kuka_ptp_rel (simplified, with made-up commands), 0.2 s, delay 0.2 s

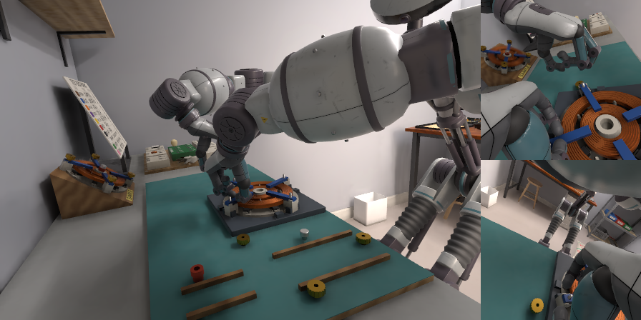R joints 126 28 -97 74 126 -106 -121, 741 -120 90, -1 0 -100, -98 19 1, 18, tips 24 31 133, 25 86 135, 9 54 93. L joints 130 40 -107 94 119 -45 -18, 755 35 57, -20 -10 -98, -45 89 0, 0, tips 24 -42 134, 28 -71 136, 9 -56 79. Torso joints 362. Base. Camera 923 626 313, -30 -92 -25, -94 33 -9

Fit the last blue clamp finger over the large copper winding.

R: PTP_REL {A1 -1.32, A2 0.78, A3 0.00, A4 0.48, A5 -1.19, A6 0.70, A7 -0.71}
R: GRIP(18.3)
L: PTP_REL {A1 0.00, A2 -0.07, A3 -0.01, A4 -0.06, A5 -0.01, A6 -0.01, A7 0.02}
L: GRIP(0.0)
